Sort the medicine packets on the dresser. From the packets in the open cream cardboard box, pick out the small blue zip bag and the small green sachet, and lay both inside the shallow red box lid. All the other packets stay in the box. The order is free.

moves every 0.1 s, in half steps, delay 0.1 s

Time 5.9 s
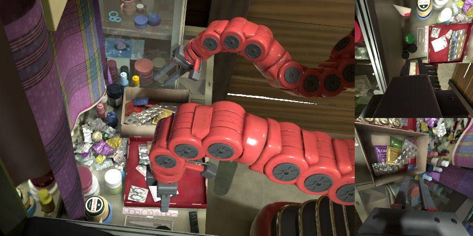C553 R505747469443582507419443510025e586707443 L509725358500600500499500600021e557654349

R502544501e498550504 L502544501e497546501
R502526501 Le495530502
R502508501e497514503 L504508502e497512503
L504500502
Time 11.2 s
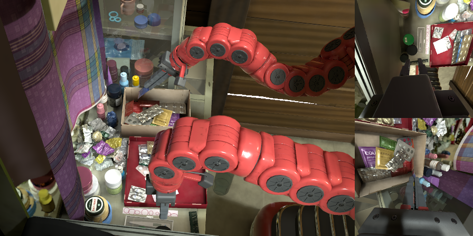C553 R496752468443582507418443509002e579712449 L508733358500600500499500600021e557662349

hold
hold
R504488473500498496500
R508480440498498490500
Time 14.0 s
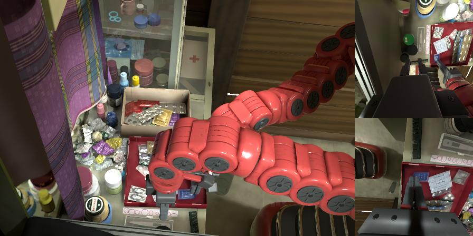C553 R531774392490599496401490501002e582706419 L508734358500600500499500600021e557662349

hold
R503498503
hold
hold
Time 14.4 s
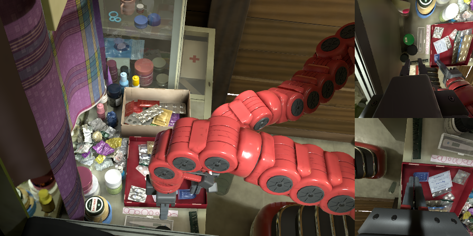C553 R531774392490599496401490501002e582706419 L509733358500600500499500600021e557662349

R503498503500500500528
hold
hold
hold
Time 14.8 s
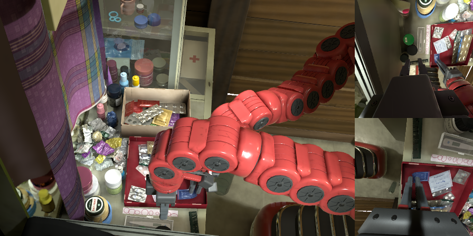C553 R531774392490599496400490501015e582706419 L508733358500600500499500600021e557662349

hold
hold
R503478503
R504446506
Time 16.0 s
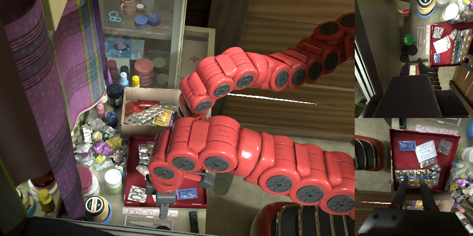C553 R520755416492600498400492504030e572694434 L508734358500600500499500600021e557662349

R447498630503508495500e435422607
R452504619500508496500e443440586
R456504601499506497500e453460560
R465504581500504500500
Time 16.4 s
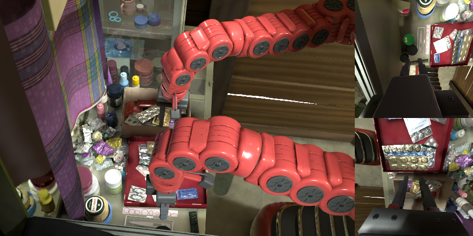C553 R511755437496600500400496508030e561682452 L508733358500600500499500600021e558663349

R478508558
R487502534502502501500
hold
R501498503
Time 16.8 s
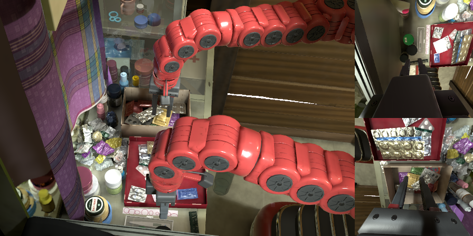C553 R506757446497600500401497510030e557679458 L508733359500600500499500600021e557662349

hold
hold
R502522496
R502546490
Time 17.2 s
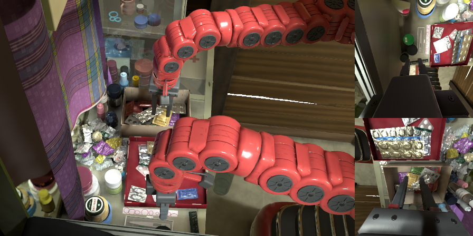C553 R506757446496600500401496510030e557679457 L509733358500600500499500600021e557662349

R500568485
R501574483
R502570486
R501562489
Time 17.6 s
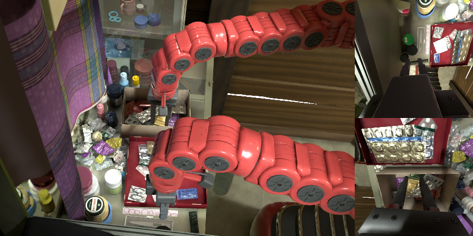C553 R506767444497600500401497510030e556684454 L508734358500600500499500600021e557662349

R500550496
R501538498
hold
R504510500
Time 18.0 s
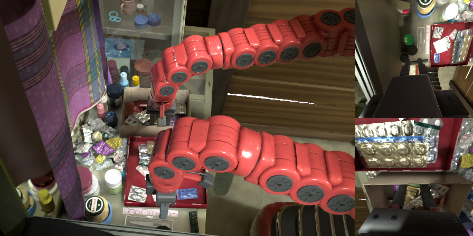C553 R505776442497600500401497510030e555691451 L508733358500600500499500600021e557662349

hold
hold
R506500501498500499497
hold
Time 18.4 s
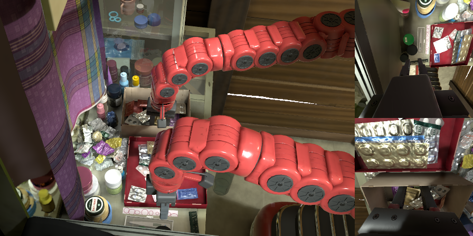C553 R505776442496600501401496510030e555692450 L509733358500600500499500600021e557662349

R506498501
R506498501500500500497
hold
R508498502500500500497
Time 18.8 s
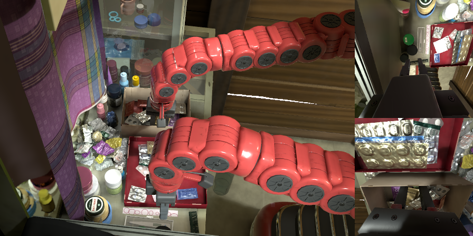C553 R505776442496600500401496510024e555692450 L508734358500600500499500600021e557662349

hold
R508500502500500500497
hold
R506500501500500500497
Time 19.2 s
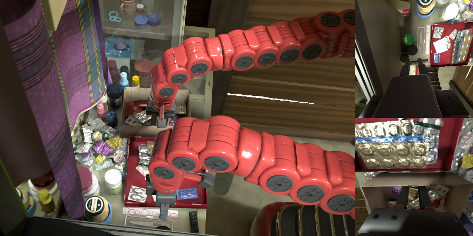C553 R505776442496600500401496510019e555692450 L509733358500600500499500600021e557662349

hold
R506500501500500500497
hold
R508500502500500500497
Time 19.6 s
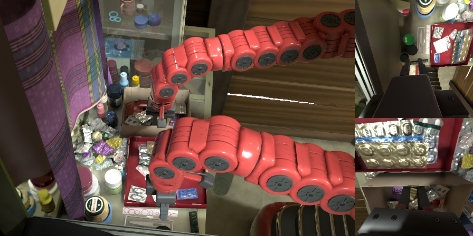C553 R505776442496600500401496510014e555692450 L509733358500600500499500600021e557662349

hold
R506500501498500499497
hold
R505500503500500500497
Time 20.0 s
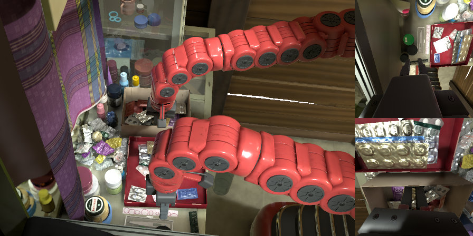C553 R505776442496600500401496510007e555692450 L509733358500600500499500600021e557662349

hold
hold
hold
R508500502
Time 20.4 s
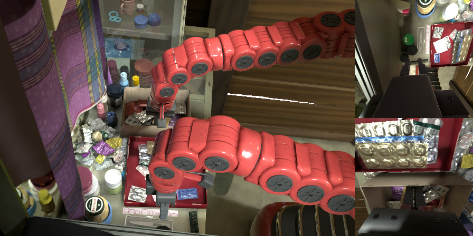C553 R505776442496600501401496510002e555692450 L509733358500600500499500600021e557662349

hold
hold
R510494502
R516480503
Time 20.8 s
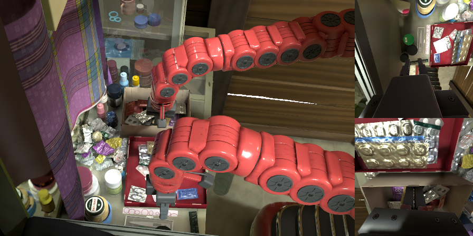C553 R505776442496600501401496510002e555692450 L509733358500600500499500600021e557662349

R522460506e512476526
R528438506
R529418509
R527404508
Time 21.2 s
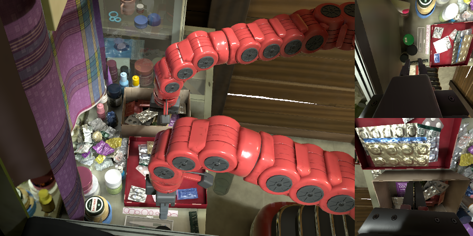C553 R508770443496600501401496510002e557689454 L508734358500600500499500600021e557662349

R522402506
R520410505499500497500e506450516
R514428502e502456510
Re495466506 L502498501
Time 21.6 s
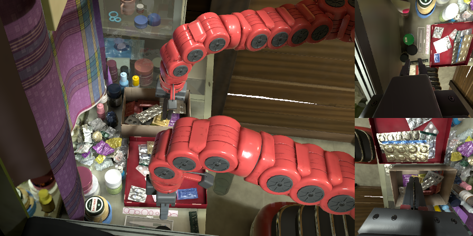C553 R511755443496600500401496510002e561682458 L509733358500600500499500600021e557662349

Le497504503
R504492502e493496501
Re493500501
hold
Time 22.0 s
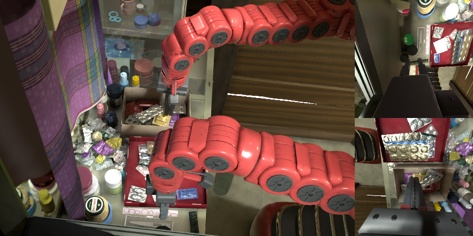C553 R512752443497600500401497510002e562678459 L508734358500600500499500600021e557662349

hold
L504498502
hold
hold
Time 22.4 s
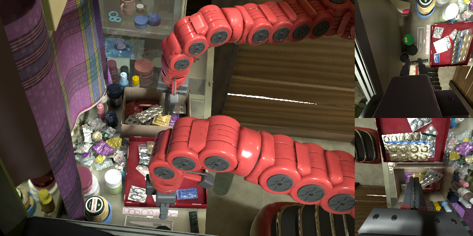C553 R512752444497600500401497510002e562678459 L508733358500600500499500600021e557662349

hold
hold
hold
hold
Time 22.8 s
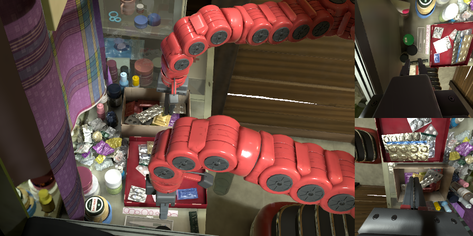C553 R512752444497600500401497510002e561678459 L508734358500600500499500600021e557662349

hold
hold
hold
hold
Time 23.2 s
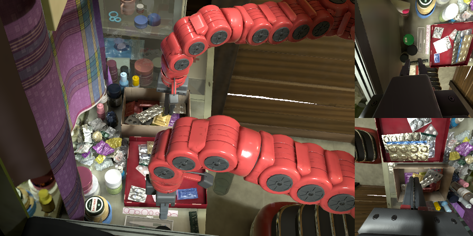C553 R512752444497600500401497510002e561678459 L508734358500600500499500600021e557662349

hold
hold
hold
hold
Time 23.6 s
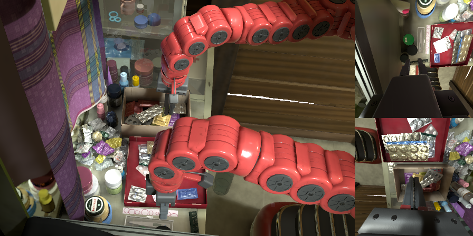C553 R512752444497600500401497510002e561678459 L508734358500600500499500600021e557662349

hold
hold
hold
hold
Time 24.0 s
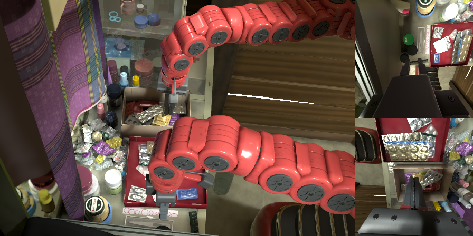C553 R512752444497600500401497510002e561678459 L508734358500600500499500600021e557662349

hold
hold
hold
hold
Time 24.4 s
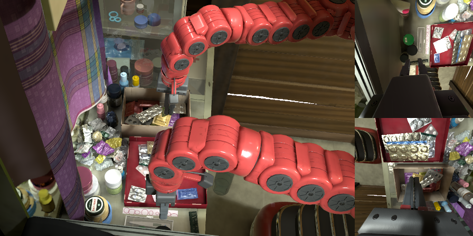C553 R512752444497600500401497510002e561678459 L508734358500600500499500600021e557662349

hold
hold
hold
hold
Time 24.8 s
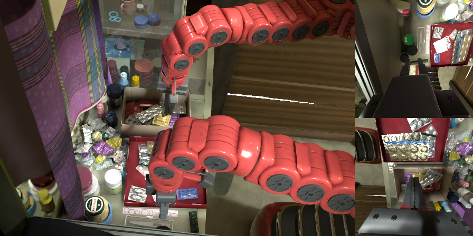C553 R512752444497600500401497510002e561678459 L508734358500600500499500600021e557662349

hold
hold
hold
hold
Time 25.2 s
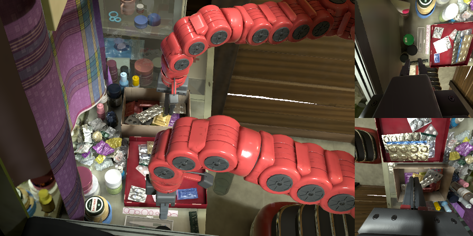C553 R512752444497600500401497510002e561678459 L508734358500600500499500600021e557662349

hold
hold
hold
hold
